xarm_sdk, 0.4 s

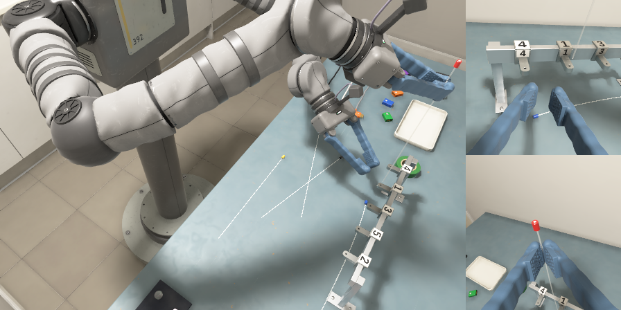R 762 -30 406, 78 46 -42, 51 -86 0, 0. L 721 20 120, 85 -30 -44, -34 -94 0, 16. Camera 718 -556 750, -34 53 -78, 84 55 0
right.set_servo_cartesian([762.3, -30.0, 405.8, 179.9, -65.0, 30.9])
right.set_gripper_position(0)
left.set_servo_cartesian([720.7, 20.0, 119.9, 179.7, -64.1, -19.4])
left.set_gripper_position(110)

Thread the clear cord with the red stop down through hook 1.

right.set_servo_cartesian([762.0, -30.1, 406.0, 180.0, -65.0, 30.9])
left.set_servo_cartesian([720.7, 20.1, 119.9, 179.8, -64.1, -19.4])
